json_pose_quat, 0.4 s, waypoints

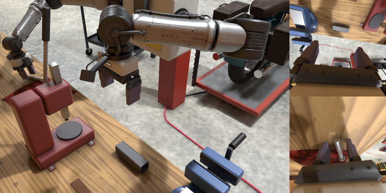R 478 -472 25, -10 23 -97, -91 -41 0, 44. L 509 343 374, 0 0 -100, 0 -100 0, 94. Base. Camera 845 784 775, -55 -57 -61, -72 69 0
{"right": {"position": [0.478, -0.472, 0.025], "rotation": [0.067, -0.832, 0.540, 0.106], "gripper": 0.044}, "left": {"position": [0.509, 0.343, 0.374], "rotation": [0.000, 1.000, 0.000, 0.000], "gripper": 0.094}, "base": [0.000, 0.000, 0.000]}

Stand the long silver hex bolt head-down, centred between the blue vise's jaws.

{"right": {"position": [0.478, -0.471, 0.019], "rotation": [0.068, -0.832, 0.540, 0.106], "gripper": 0.004}}
